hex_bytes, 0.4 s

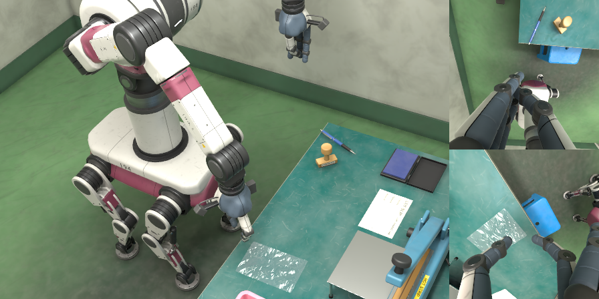R -107 1178 952, 0 100 0, -49 -1 87, 33, tips 0 -30 145, 23 103 129, 0 21 147, -23 103 129. L 76 1024 1420, 0 100 0, -54 0 -84, 0, tips 0 -13 143, 23 -9 156, 0 -26 158, -23 -9 156. Camera 1268, -8 69 72, 99 12 0

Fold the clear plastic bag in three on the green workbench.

72460A92D7F37FC472E168008447E08007DF82380077F7D48007DF823800800800800800800FFF8007FB802800800800800800800800800800
